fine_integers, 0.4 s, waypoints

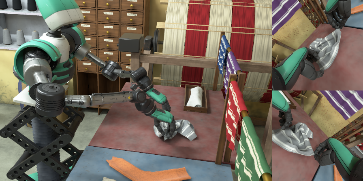R 609 -265 867, 12 3 -99, 96 24 13, 0, tips 16 42 122, 21 57 125, 4 57 124, -13 53 122, -28 55 109. L 576 -83 852, 5 -1 -100, -95 32 -5, 40, tips 15 -19 124, 21 -74 126, 4 -75 125, -12 -75 122, -28 -77 109. Base. Camera 563 -1357 1513, -7 92 -39, 100 9 3
60867,-26539,86670,18884,24080,1519,0,1551,4247,12212,2084,5675,12512,367,5682,12422,-1263,5321,12168,-2754,5508,10936,57635,-8309,85196,-18165,25213,-510,3993,1495,-1931,12435,2101,-7397,12553,372,-7453,12516,-1237,-7511,12168,-2780,-7702,10888,0,0,0

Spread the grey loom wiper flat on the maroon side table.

60869,-26539,86665,18884,24082,1520,0,1587,4732,12026,2057,5232,12371,371,5678,12383,-1265,5360,12170,-2744,5551,10937,57694,-8243,83236,-18177,25214,-508,3991,1485,-1887,12405,2094,-7379,12509,449,-7478,12513,-1272,-7516,12124,-2774,-7721,10887,8,-12,1
